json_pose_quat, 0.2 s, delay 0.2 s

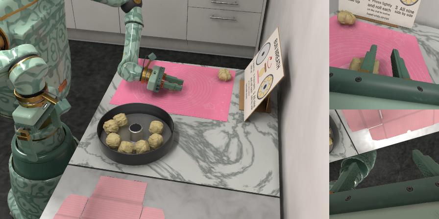R 342 -418 308, 0 0 -100, 0 -100 0, 110. L 529 226 45, 97 9 -22, 9 -100 0, 30. Base. Camera 794 -999 964, -20 74 -64, 97 26 0
{"right": {"position": [0.342, -0.418, 0.308], "rotation": [0.002, -1.000, 0.000, -0.001], "gripper": 0.110}, "left": {"position": [0.529, 0.226, 0.045], "rotation": [0.030, -0.779, -0.036, -0.626], "gripper": 0.030}, "base": [0.000, 0.000, 0.000]}

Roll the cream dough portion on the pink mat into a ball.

{"left": {"position": [0.465, 0.275, 0.049], "rotation": [0.029, -0.778, -0.037, -0.626]}}
